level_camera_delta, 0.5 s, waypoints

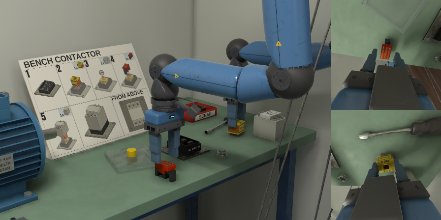R 222 512 1577, 0 100 -1, 55 0 83, 46. L -4 495 1245, 0 100 0, 73 0 68, 50. Base. Camera 559, 0 29 96, 100 1 0

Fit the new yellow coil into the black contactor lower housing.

R459454467500508500495 L500500500 B500500500
